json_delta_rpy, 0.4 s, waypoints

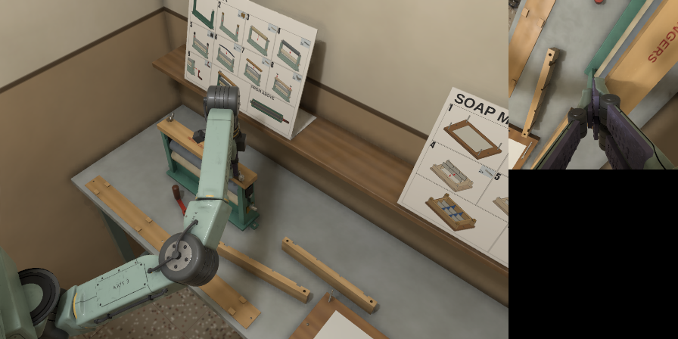R 761 121 1042, 0 0 -100, 65 76 0, 0. Base. Camera 423 -562 1911, 34 57 -75, 84 -54 -2

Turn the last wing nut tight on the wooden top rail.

{"arm": {"position": {"x": 45.6, "y": -10.9, "z": -0.8}, "rotation": {"roll": 0.2, "pitch": -0.1, "yaw": 0.0}}, "base": {"forward": 0.4, "left": 0.4, "turn_left": 0.0}}
